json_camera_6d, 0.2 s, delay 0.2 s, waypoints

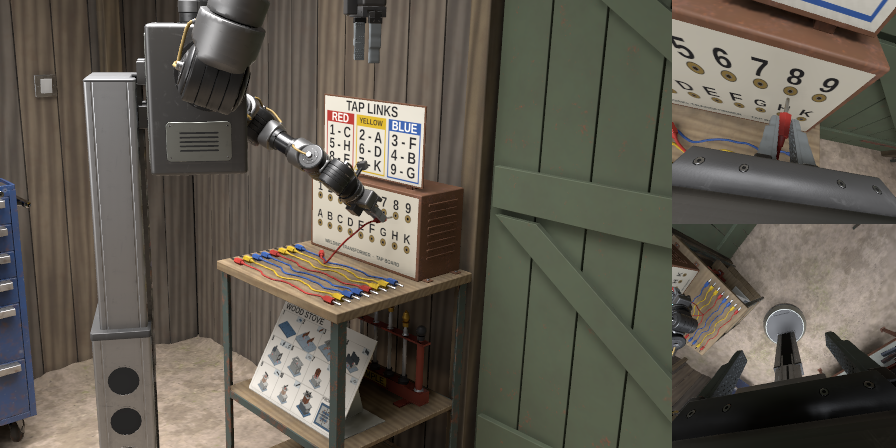R 60 -333 1510, -2 97 26, 21 26 -94, 110. L 120 -21 2135, 57 50 65, 66 20 -73, 15. Base. Camera 1510, 2 -97 -26
{"right": {"position": [0.060, -0.333, 1.510], "rotation": [0.978, -0.038, 0.204, 0.207, 0.255, -0.945], "gripper": 0.110}, "left": {"position": [0.120, -0.021, 2.135], "rotation": [0.492, -0.844, 0.215, 0.659, 0.200, -0.726], "gripper": 0.015}, "base": [0.000, 0.000, 0.000]}

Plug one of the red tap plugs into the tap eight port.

{"right": {"position": [0.059, -0.333, 1.509], "rotation": [0.978, -0.038, 0.204, 0.207, 0.255, -0.945], "gripper": 0.110}, "left": {"position": [0.132, -0.025, 2.142], "rotation": [0.492, -0.844, 0.215, 0.659, 0.199, -0.726], "gripper": 0.000}, "base": [0.000, 0.000, -0.001]}
